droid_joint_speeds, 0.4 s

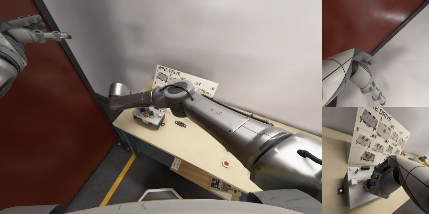R joints 75 -6 -95 52 63 -97 149, 644 89 128, 0 0 -100, 33 -94 0, 23, tips 15 30 134, 26 68 136, 7 69 135, -11 46 60. L joints 25 73 12 144 -147 77 -41, 552 291 634, 83 -56 -10, -56 -82 -7, 104, tips 9 10 133, 25 -112 135, 6 -113 135, -11 -113 131. Torso joints 888. Base. Camera 132 0 780, 62 -4 -78, -5 -100 0

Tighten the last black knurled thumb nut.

[0.16, 0.62, -0.49, 1.15, -0.72, 0.89, -0.87, 0.72, -0.002, -0.009, 0.000, 0.000, 0.009, 0.000, 0.000, 0.011, 0.001, 0.000, 0.000, 0.000, -0.01, 0.00, 0.01, 0.00, 0.00, -0.01, 0.00, 0.00, 0.000, 0.000, 0.000, 0.000, 0.000, 0.000, 0.000, 0.000, 0.000, 0.000, 0.000, 0.000, 0.000, 0.000, 0.000, 0.000]
